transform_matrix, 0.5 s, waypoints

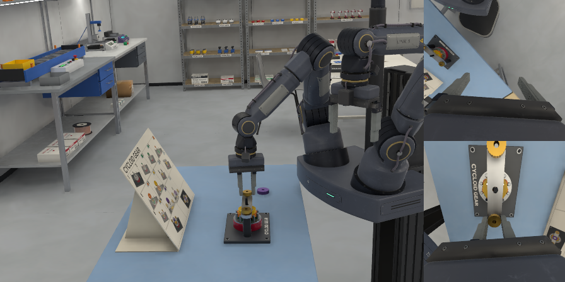R 422 -47 102, 0 0 -100, 94 -35 0, 29. L 311 351 382, 0 0 -100, -31 95 0, 110. Base. Camera 1111 1427 775, -35 -89 -29, -92 38 -5
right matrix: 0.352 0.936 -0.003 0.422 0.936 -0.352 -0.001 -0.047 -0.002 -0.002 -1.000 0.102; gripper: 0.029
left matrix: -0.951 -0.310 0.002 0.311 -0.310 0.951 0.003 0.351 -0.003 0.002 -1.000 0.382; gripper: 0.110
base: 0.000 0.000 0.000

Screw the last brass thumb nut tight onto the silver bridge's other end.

right matrix: 0.206 0.979 -0.003 0.422 0.979 -0.206 -0.003 -0.046 -0.004 -0.002 -1.000 0.102; gripper: 0.044
left matrix: -0.954 -0.300 0.000 0.311 -0.300 0.954 0.001 0.351 -0.001 0.001 -1.000 0.382
base: -0.001 -0.001 0.000
